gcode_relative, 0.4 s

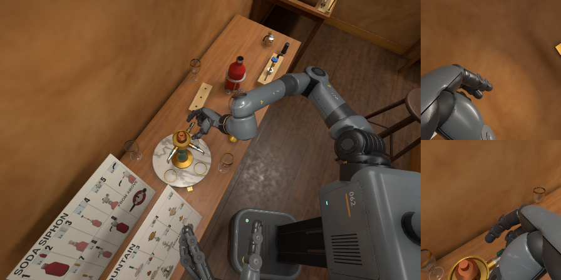R 565 -307 298, 60 24 -76, 27 -96 -9, 37, tips 17 10 123, 27 82 125, 6 44 75, -13 40 67. L 478 54 616, 20 -98 7, -98 -20 -2, 96, tips 17 13 122, 29 -106 123, 6 -107 125, -18 -107 121. Base. Camera 537 85 1012, -5 -44 -90, -99 -10 10

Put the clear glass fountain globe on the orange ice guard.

T1 G91 G1 X0.0 Y0.0 Z0.0 A0.0 B0.0 C0.0 S86.9
T1 M100 (thumb) -0.2 -22.0 -1.7
T1 M100 (index) 2.5 21.4 -0.4
T1 M100 (middle) 0.0 49.4 49.1
